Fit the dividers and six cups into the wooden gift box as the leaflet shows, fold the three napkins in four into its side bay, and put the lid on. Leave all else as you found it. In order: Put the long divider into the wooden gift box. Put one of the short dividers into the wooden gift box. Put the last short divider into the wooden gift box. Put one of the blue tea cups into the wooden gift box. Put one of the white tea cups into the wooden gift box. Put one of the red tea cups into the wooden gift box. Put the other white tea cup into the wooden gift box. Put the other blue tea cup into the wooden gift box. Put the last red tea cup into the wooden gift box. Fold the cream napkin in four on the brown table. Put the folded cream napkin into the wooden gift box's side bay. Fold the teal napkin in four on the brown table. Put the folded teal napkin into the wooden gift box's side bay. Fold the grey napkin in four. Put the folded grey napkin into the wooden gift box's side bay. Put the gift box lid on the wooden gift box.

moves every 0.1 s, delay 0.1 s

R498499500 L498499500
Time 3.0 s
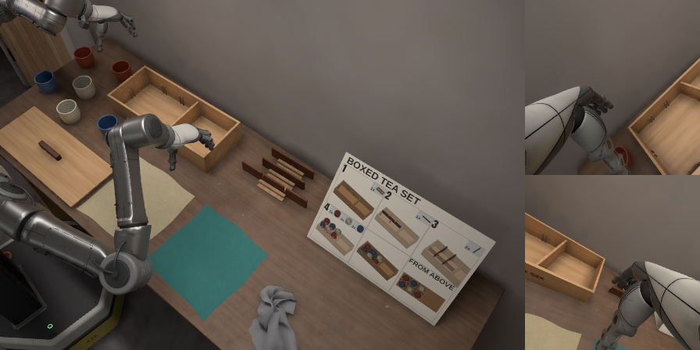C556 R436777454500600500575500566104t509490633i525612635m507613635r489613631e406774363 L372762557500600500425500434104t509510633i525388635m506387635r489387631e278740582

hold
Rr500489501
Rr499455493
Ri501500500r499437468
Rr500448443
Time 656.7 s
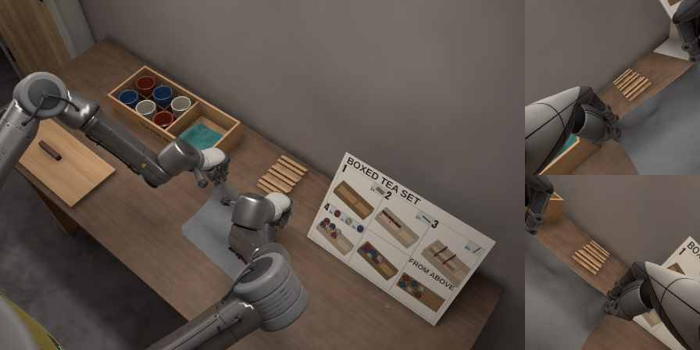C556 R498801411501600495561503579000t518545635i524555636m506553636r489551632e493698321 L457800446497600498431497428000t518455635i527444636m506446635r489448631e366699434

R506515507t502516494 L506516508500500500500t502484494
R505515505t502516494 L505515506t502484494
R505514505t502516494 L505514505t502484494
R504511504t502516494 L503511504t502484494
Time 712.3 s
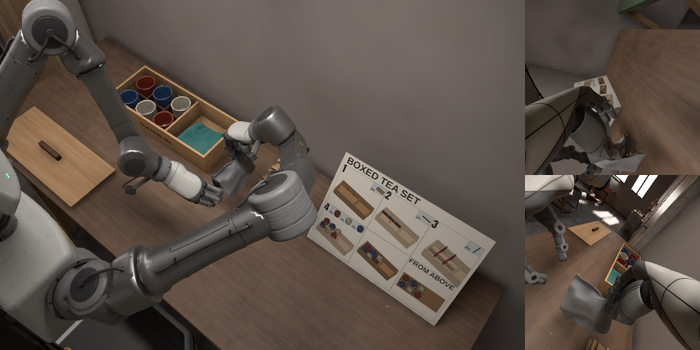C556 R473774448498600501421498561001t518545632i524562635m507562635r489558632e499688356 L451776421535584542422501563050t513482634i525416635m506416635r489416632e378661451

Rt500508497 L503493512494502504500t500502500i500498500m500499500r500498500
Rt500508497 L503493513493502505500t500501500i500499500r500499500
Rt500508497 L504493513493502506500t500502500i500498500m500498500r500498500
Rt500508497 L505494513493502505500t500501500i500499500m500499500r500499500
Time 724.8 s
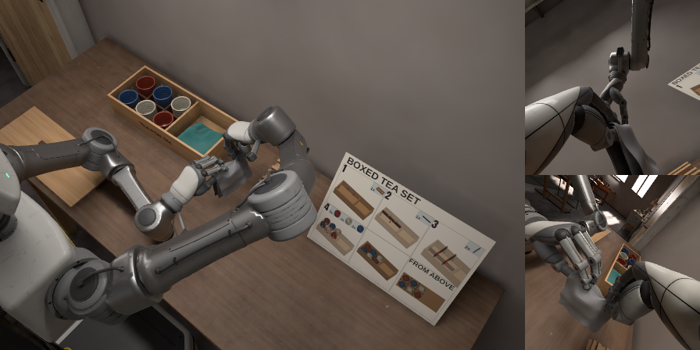C556 R473774448498600501421498561001t518545632i524562635m507562635r489558632e499688356 L461774436566541564471591472000t518456632i524441634m506440634r489443632e365784463

Rt500508497 Lt499502501i500499500m500499500
Rt500508497 Lt499502501i500499501
Rt500508497 Lr500501500
Rt500508497 Lt499504501i501497501m500498501r500496500
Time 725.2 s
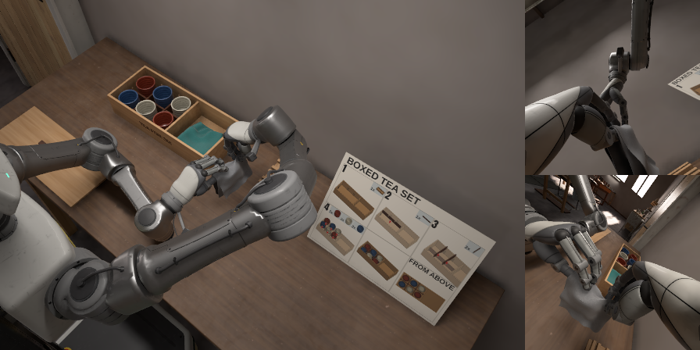C556 R473774448498600501421498561001t518545632i524562635m507562635r489558632e499688356 L461774436566541564471591472002t517458634i524440635m506439634r489443632e365784463

Rt500508497 Lr500493500
Rt500508497 Li500498500
Rt500508497
Rt500508497
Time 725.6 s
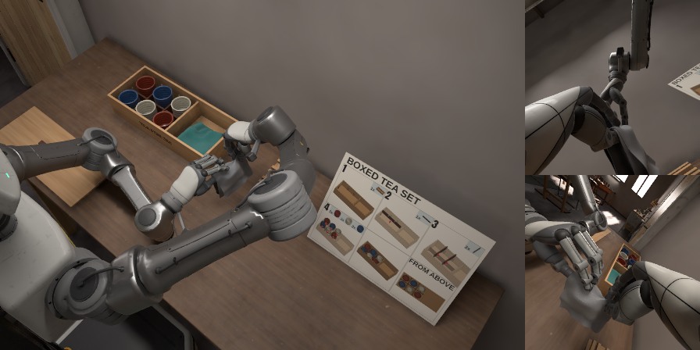C556 R473774448498600501421498561001t518545632i524562635m507562635r489558632e499688356 L461774436566541564471591472008t516462634i525437635m506438635r489437632e365784463

Rt500508497
Rt500508497
Rt500508497 L499499499t500502500i500497500m500497500r500498500
Rt500508497 L499500498t499506500i500494500m500494500r500494500
Rt500508497 L500501497501500501500t500502500i500498500m500498500r500498500
Rt500508497 L500503496502500505500t499503500i500497500m500497500r500496500
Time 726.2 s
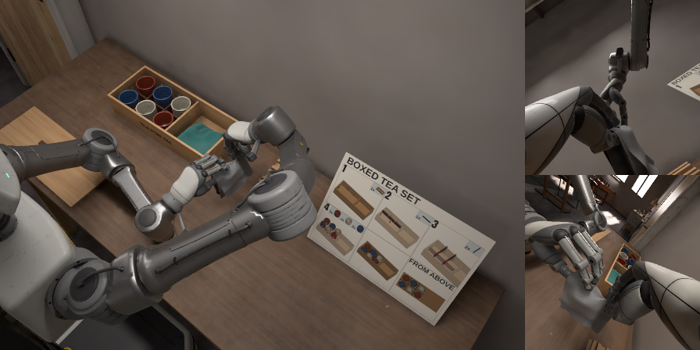C556 R473774448498600501421498561001t518545632i524562635m507562635r489558632e499688356 L462774436565541564470591472016t516466634i525433635m506433635r489433632e365784463

Rt500508497 L500503495504500508500r500498500e506495500
Rt500508497 L500503493505499510500t499505500i500495500m500494500r500495500e508493500
Rt500508497 L499503492506499511500t500502500i500498500m500498500r500499500
Rt500508497 L498503492506500510500t499504500i500496500m500496500r500497500
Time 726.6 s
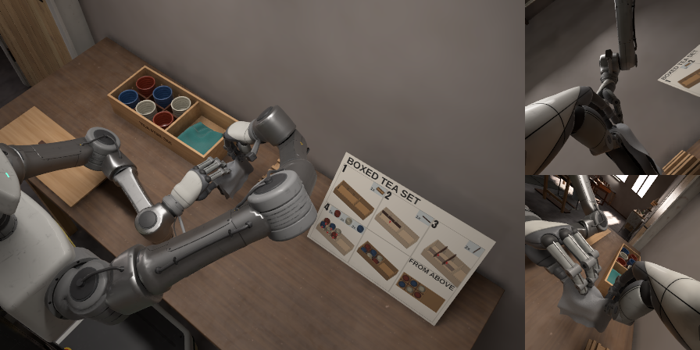C556 R473774448498600501421498561001t518545632i524562635m507562635r489558632e499688356 L462776433559545568458588479023t515469634i525430635m506429635r489429632e368782462

Rt500508497 L498503492505500509500t500502500i500498500m500499500
Rt500508497 L497501492505499508500t499505500i500495500m500495500r500495500
Rt500508497 L497501491505499508500t500502500i500499500m500499500r500498500
Rt500508497 L497501491505499508500t499504500i500496500m500496500r500496500
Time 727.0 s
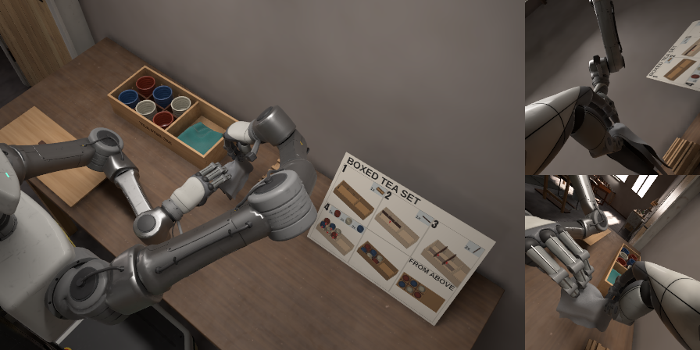C556 R473774448498600501421498561001t518545632i524562635m507562635r489558632e499688356 L461778429551546572445583486030t515473634i525426635m506426635r489425632e371781461

Rt500508497 L496501491504499507500t500501500i500499500m500499500r500499500e503505494
Rt500508497 L496502491504500507500t499504500i500495500m500495500r500496500e500508492
Rt500508497 L496502492505500507500t500502500i500499500m500499500r500499500e500508492
Rt500508497 L497501492505499507500t499504500i500496500m500496500r500496500e501507492
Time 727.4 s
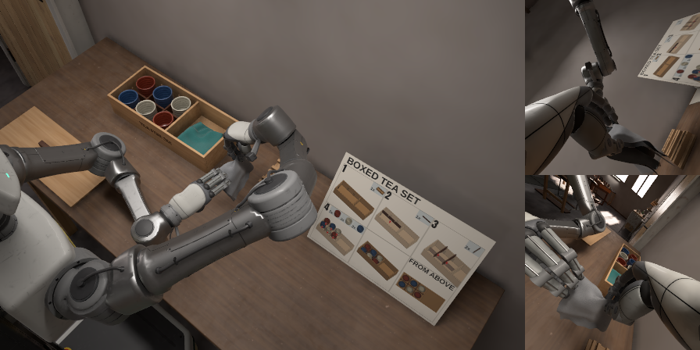C556 R473773448499600501421498561001t518545632i524562635m507562634r489558632e499688356 L460779426546546576438578491037t514476634i525422635m506422635r489422632e372784457

Rt500508497 L497501493504499506500t500502500i500499500m500499500r500499500e501508492
Rt500508497 L497500495503500504500t499504500i500496500m500495500r500495500e499507493
Rt500508497 L498500497502500502500t499507500i500493500m500493500r500493500e498506495
Rt500508497
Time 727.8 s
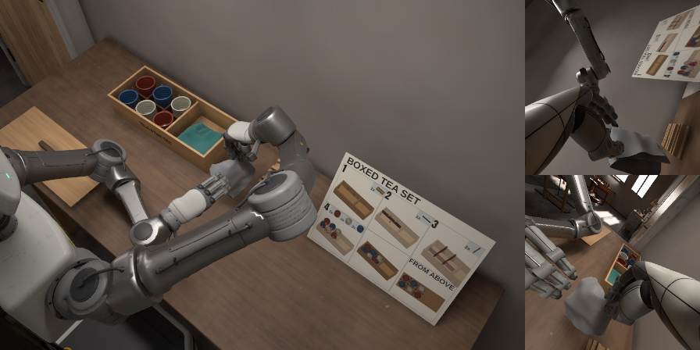C556 R473773448498600501421498561001t518545632i524562635m507562634r489558632e499688356 L459779424543546578433574494046t513480634i525418635m506417635r489417632e372787454

Rt500508497 L498499499500500500500
Rt500508497
Rt500508497
Rt500508497
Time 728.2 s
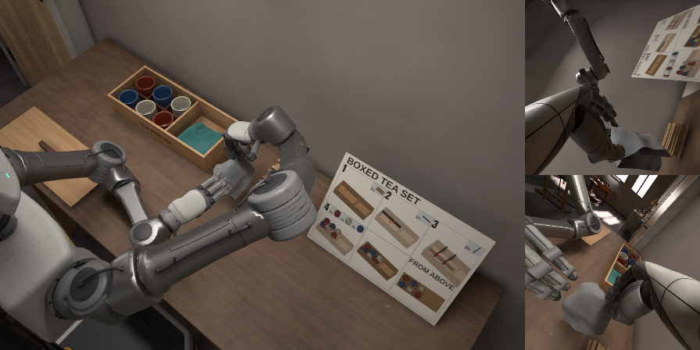C556 R473774448498600501421498561001t518545632i524562635m507562634r489558632e499688356 L459779424542546578433574494054t513484634i525414635m506414635r489414632e372787454

Rt500508497
Rt500508497
Rt500508497
Rt500508497
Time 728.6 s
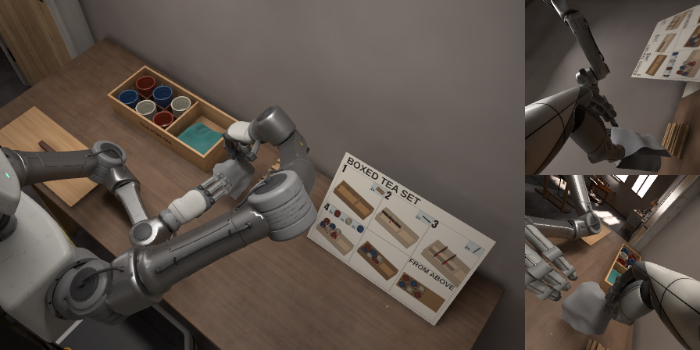C556 R473774448498600501421498561001t518545632i524562635m507562635r489558632e499688356 L459779424542546578433574494054t513484634i525414635m506414635r489414632e372787454

Rt500508497
Rt500508497
Rt500508497
Rt500508497
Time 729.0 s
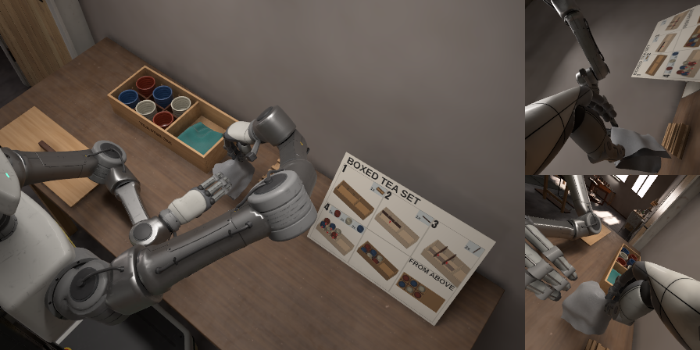C556 R473774448498600501421498561001t518545632i524562635m507562634r489558632e499688356 L459779424542546578433574494054t513484634i525414635m506414635r489414632e372787454

Rt500508497
Rt500508497
Rt500508497
Rt500508497
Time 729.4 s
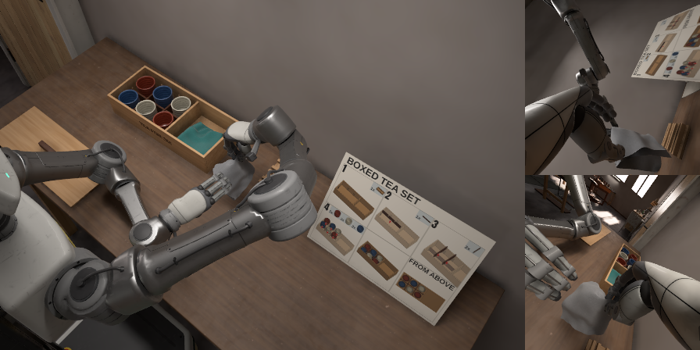C556 R473774448498600501421498561001t518545632i524562635m507562635r489558632e499688356 L459779424542546578433574494054t513484634i525414635m506414635r489414632e372787454

Rt500508497
Rt500508497
Rt500508497
Rt500508497
Rt500508497
Rt500508497
Rt500508497
Rt500508497
Rt500508497
Rt500508497
Rt500508497
Rt500508497
Rt500508497
Rt500508497
Rt500508497
Rt500508497
Rt500508497
Rt500508497
Rt500508497
Rt500508497
Rt500508497
Rt500508497
Rt500508497
Rt500508497
Rt500508497
Rt500508497
Rt500508497
Rt500508497
Rt500508497
Rt500508497
Rt500508497
Rt500508497
Rt500508497
Rt500508497
Rt500508497
Rt500508497
Rt500508497
Rt500508497
Rt500508497
Rt500508497
Rt500508497
Rt500508497
Rt500508497
Rt500508497 Le505491506
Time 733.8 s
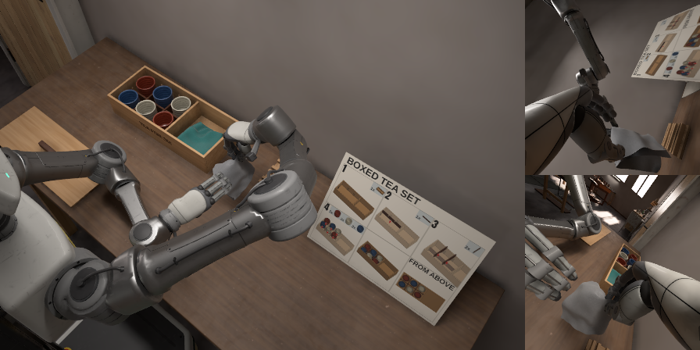C556 R473774448498600501421498561001t518545632i524562635m507562634r489558632e499688356 L459779424542546578433574494054t513484634i525414635m506414635r489414632e372787454

Rt500508497 Le512477512
Rt500508497 L499499500e517469514
Rt500508497 Le518467513
Rt500508497 Le518467511
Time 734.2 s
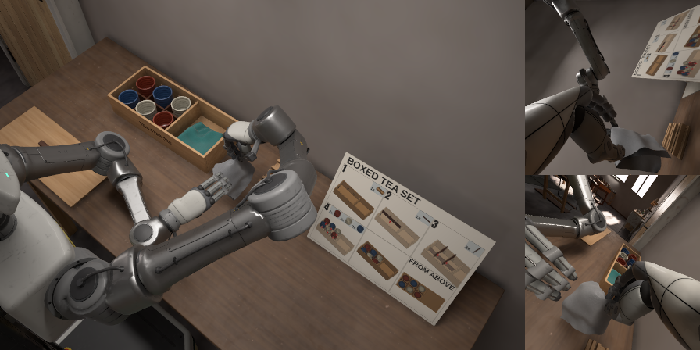C556 R473774448499600501421498561001t518545632i524562635m507562634r489558632e499688356 L459779424543545578433574494054t513484634i525414635m506414635r489414632e378776459

Rt500508497
Rt500508497 Le504492502
Rt500508497
Rt500508497
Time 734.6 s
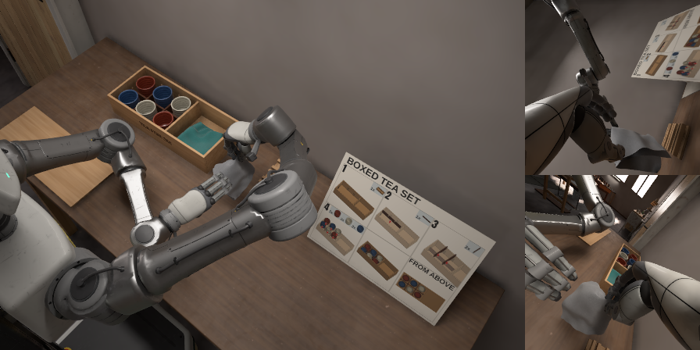C556 R473774448499600501421498561001t518545632i524562635m507562635r489558632e499688356 L459779424543545578433574494054t513484634i525414635m506414635r489414632e382770461

Rt500508497
Rt500508497 Lt500499500i500502500m500502500r500501500
Rt500508497 L497500501499501499500
Rt500508497 L496502502499503497500t500498500i500501500r500502500e488508505
Rt500508497 L495504504499505495500i500501500e480515508
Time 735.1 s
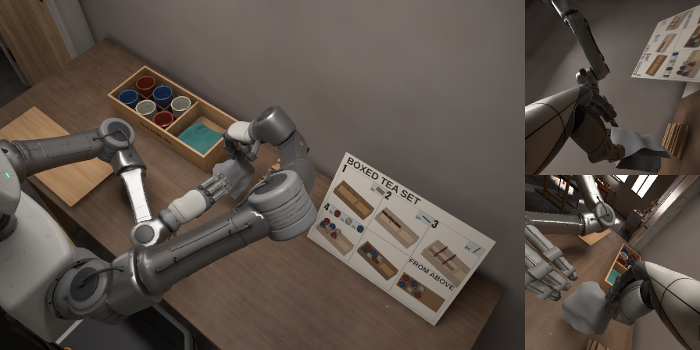C556 R473774448498600501421498561001t518545632i524562635m507562634r489558632e499688356 L459780424544546577433574494051t513483634i525416635m506416635r489414632e380771461

Rt500508497 L493505506499507493500m500501500e474517510
Rt500508497 L492506507499508492500e469517512
Rt500508497 L492507507498509491500t500499500i500501500m500501500r500501500e468515511
Rt500508497 L492507507498509491500e472508513
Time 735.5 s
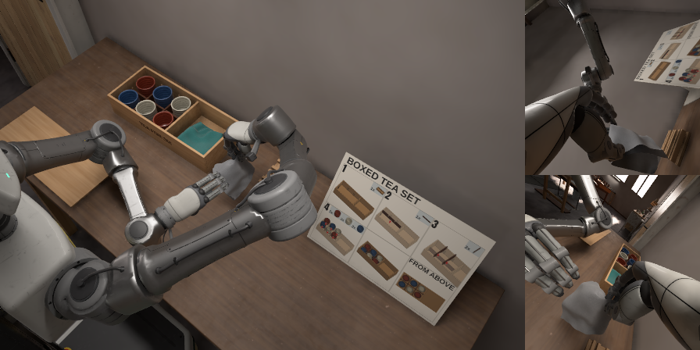C556 R473773448498600501421498561001t518545632i524562635m507562634r489558632e499688356 L457782426556542571441581499049t513482634i525416635m506417635r489416632e367779466

Rt500508497 L492507507499509491500t500498500i500501500m500501500r500502500
Rt500508497 L493507508499509491500t500496500i500502500m500501500
Rt500508497 L493508508498509491500t500499500i500501500m500501500
Rt500508497 L494507508498508491500i500501500
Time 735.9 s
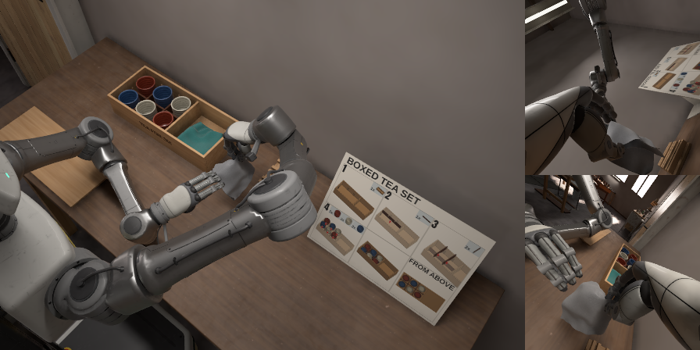C556 R473774448498600501421498561001t518545632i524562635m507562635r489558632e499688356 L455785429570535562452588504045t514480634i525418635m506418635r489417632e358778472

Rt500508497 L496505508498507493500
Rt500508497 L500503508499504496500
Rt500508497 L503501508500502498500
Rt500508497 L505499508e502493503
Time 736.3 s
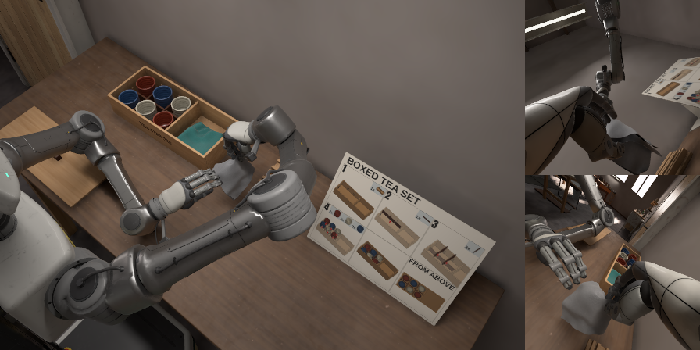C556 R473774448499600501421498561001t518545632i524562635m507562635r489558632e499688356 L454787432578530555461592506046t513480634i525418635m506418635r489418632e354777475

Rt500508497 L507499508e503492503
Rt500508497 L506499508e502494503
Rt500508497 L505498508t500498500i500501500m500502500r500502499
Rt500508497 L504496509t500496499i500502500m500501500r500505499
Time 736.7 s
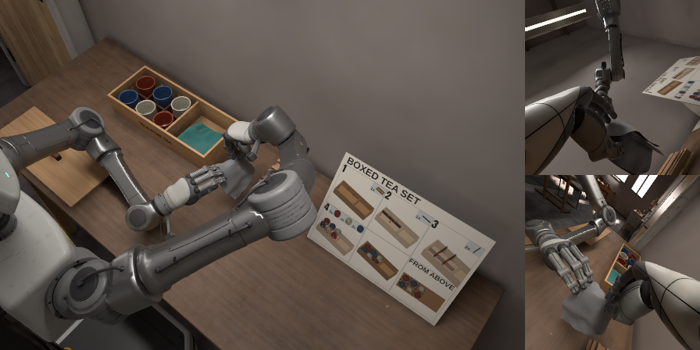C556 R473774448498600501421498561001t518545632i524562635m507562635r489558632e499688356 L458787436578530555461592506046t513480634i525418635m506418635r489418632e355774476

Rt500508497 L502494509t500498500i500501500m500501500r500501500
Rt500508497 L501494508t500499500r500502500
Rt500508497 L500494507t500495500i500502500m500502500r500504500
Rt500508497 L499495506t500499500i500501500m500501500r500501500
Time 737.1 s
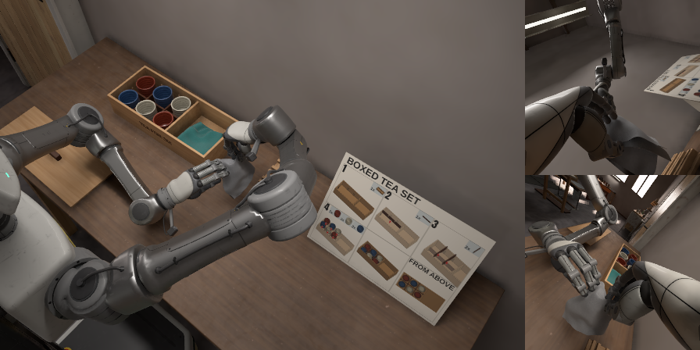C556 R473774448499600501421498561001t518545632i524562635m507562635r489558632e499688356 L459785440578530555461592506042t514478634i525420635m506420635r489421631e354772478

Rt500508497 L499496504t500498500i500501500r500501500
Rt500508497 L499497502t500493499i500504500m500503500r500503500
Rt500508497 L499498500t501488498i500507499m500504499
Rt500508497 Lt501490498m500504499r500504500
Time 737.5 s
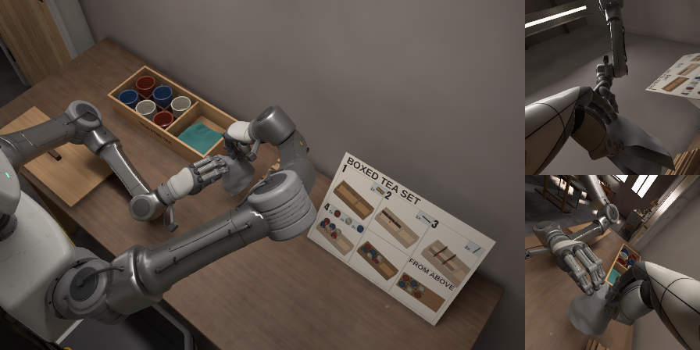C556 R473774448499600501421498561001t518545632i524562635m507562634r489558632e499688356 L459784442578530555461592506033t515472634i525423635m506422635r489425631e353771479

Rt500508497 Lt500496499m500503499r500504500
Rt500508497 Lt499501500m500502500
Rt500508497 Lt499504501i500499501
Rt500508497 Lt499504501m500500501r500501500
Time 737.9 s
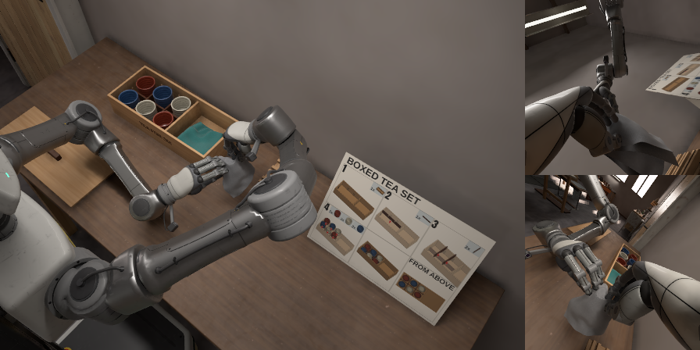C556 R473774448499600501421498561001t518545632i524562635m507562634r489558632e499688356 L459784442578530555461592506025t516468633i525427635m506426635r489429631e353771479

Rt500508497 Lr500501500
Rt500508497 Lr500502500
Rt500508497 Lm500501500
Rt500508497
Rt500508497
Rt500508497
Rt500508497
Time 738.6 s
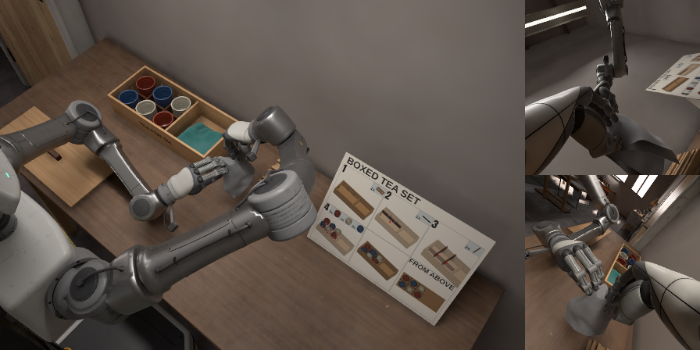C556 R473774448499600501421498561001t518545632i524562635m507562634r489558632e499688356 L459784441578530555461592506026t515469634i525427635m506427635r489431631e353771479

Rt500508497 L498499499t500501500
Rt500508497 L497499498
Rt500508497 L494499497
Rt500508497 L492499495e499500500
Rt500508497 L490499493t500501500i500499500m500499500r500499500e499501500
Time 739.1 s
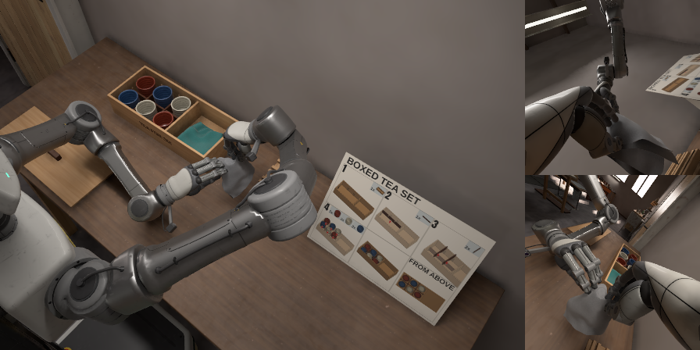C556 R473773448499600501421498561001t518545632i524562635m507562635r489558632e499688356 L457784440578530555461592506027t515470634i525427635m506427635r489431631e353771479

Rt500508497 L490499492t499508501i500493501m500492501r500491501e499503498
Rt500508497 L492501492501499501500t497517501i500484501m500484501r500486501e500503498
Rt500508497 L495502491505499503500t497519500i500482500m500482500r500482500
Rt500508497 L498504490509499506500t498514499r500486500
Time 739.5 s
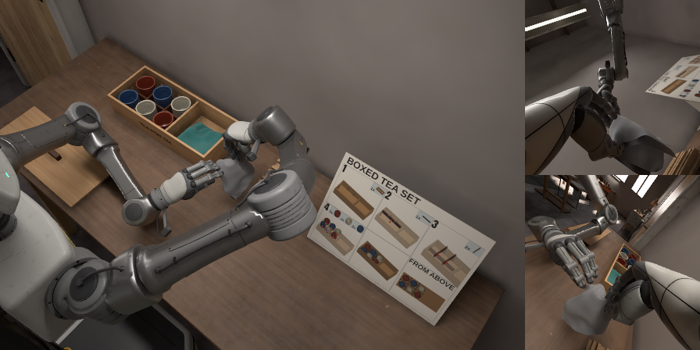C556 R473774448499600501421498561001t518545632i524562635m507562635r489558632e499688356 L454785437577529556459591509057t513485635i525412636m506412636r489417632e353772478

Rt500508497 L500504490511499507500r500489499
Rt500508497 L501505491511499507500
Rt500508497 L501505490511498507500e511497497
Rt500508497 L501504490511498507500e513496497
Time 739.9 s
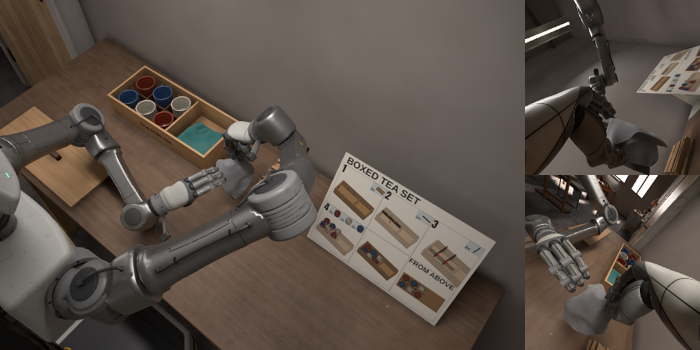C556 R473774448499600501421498561001t518545632i524562635m507562635r489558632e499688356 L455787433573527563449583523069t512492633i525407636m506406635r489406631e357772477

Rt500508497 L502505490510499507500r500499500
Rt500508497 L502505490510499507500
Rt500508497 L501504490511499507500
Rt500508497 L501505491511499507500
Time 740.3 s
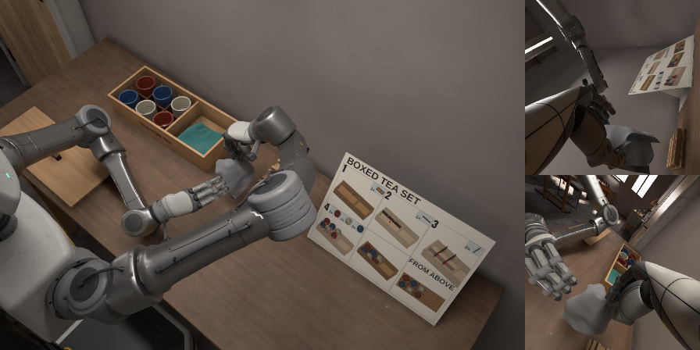C556 R473774448499600501421498561001t518545632i524562635m507562635r489558632e499688356 L456790429568523569440571536069t512492633i525407636m506406635r489406631e362771475

Rt500508497 L501504491510499506500e511497495
Rt500508497 L500504492508499505500e510497496
Rt500508497 L500503494506499504500
Rt500508497 L500501496504499503500
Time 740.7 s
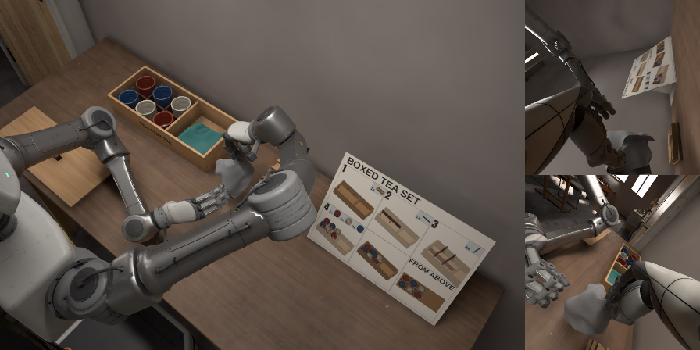C556 R473774448498600501421498561001t518545632i524562635m507562635r489558632e499688356 L457791426566520572435563542069t512492633i525407636m506406635r489406631e366771473

Rt500508497
Rt500508497
Rt500508497
Rt500508497
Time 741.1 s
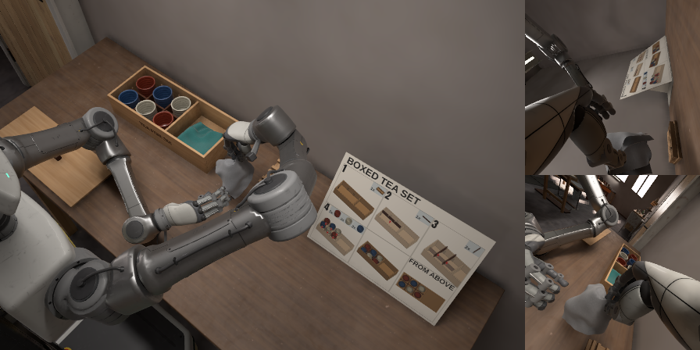C556 R473774448498600501421498561001t518545632i524562635m507562635r489558632e499688356 L457792426565520573433561543069t512492633i525407636m506406635r489406631e366771472

Rt500508497
Rt500508497
Rt500508497
Rt500508497
Rt500508497
Rt500508497
Rt500508497
Rt500508497
Rt500508497
Rt500508497
Rt500508497
Rt500508497
Rt500508497
Rt500508497
Rt500508497
Rt500508497
Rt500508497
Rt500508497
Rt500508497
Rt500508497
Rt500508497
Rt500508497
Rt500508497
Rt500508497
Rt500508497
Rt500508497
Rt500508497 L498499501501501500500
Rt500508497 L496499503501503501500
Rt500508497 L495499505501506501500
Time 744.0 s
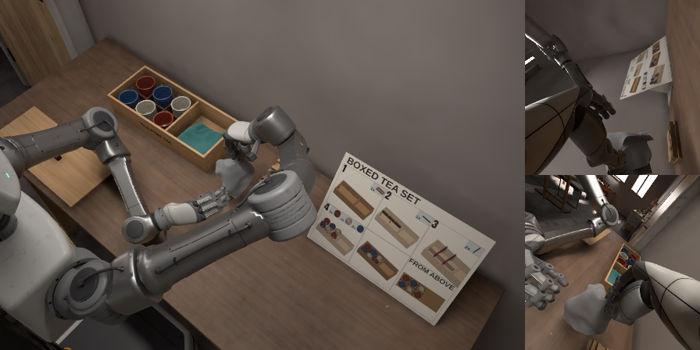C556 R473774448498600501421498561001t518545632i524562635m507562635r489558632e499688356 L456791426567520572434560545069t512492633i525407636m506406635r489406631e366770474

Rt500508497 L494499507502508501500
Rt500508497 L493499510503509502500
Rt500508497 L493499511502510502500e488474518
Rt500508497 L494499510502510502500
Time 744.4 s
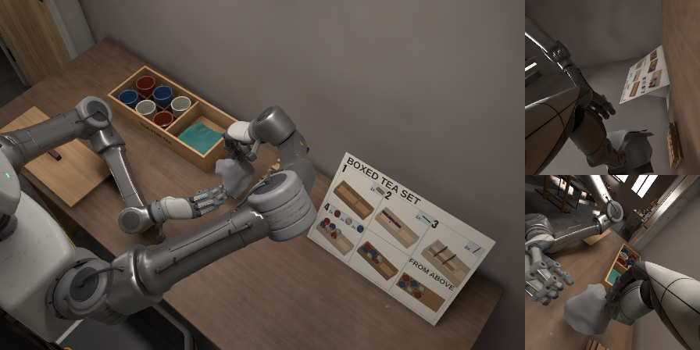C556 R473774448498600501421498561001t518545632i524562635m507562634r489558632e499688356 L454791430575519563439557555069t512492633i525407636m506406635r489406631e361761481

Rt500508497 L495499510503510502500
Rt500508497 L497499509502508502500
Rt500508497 L501498509501504501500
Rt500508497 L505497507
